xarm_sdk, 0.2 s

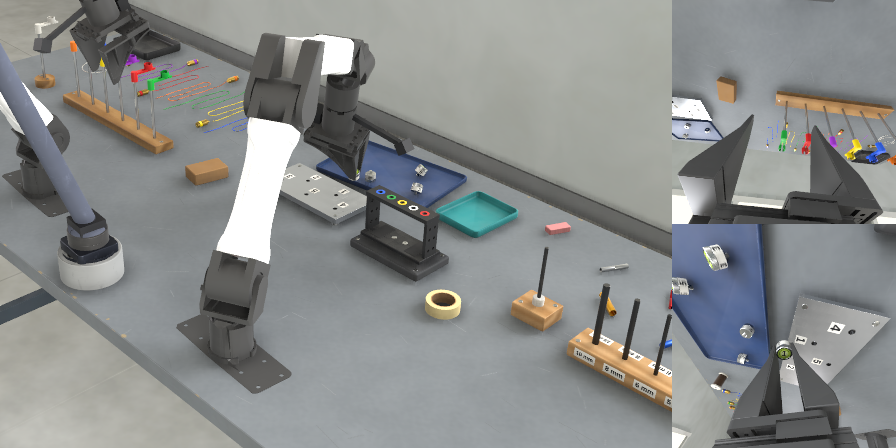R 496 -69 55, 13 26 -96, -88 -41 -23, 19. L 215 317 189, 32 -1 -95, 1 100 -1, 75. Camera -579 -1245 885, 57 65 -51, 76 -65 3
right.set_servo_cartesian([496.2, -68.7, 55.0, -166.2, 10.1, -62.3])
right.set_gripper_position(213)
left.set_servo_cartesian([214.9, 317.5, 189.1, -179.5, 18.7, 179.8])
left.set_gripper_position(850)

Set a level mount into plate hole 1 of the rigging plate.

right.set_servo_cartesian([475.9, -67.0, 59.5, -171.8, 3.1, -45.9])
right.set_gripper_position(163)
left.set_servo_cartesian([214.8, 317.4, 188.8, -179.5, 18.6, 179.8])
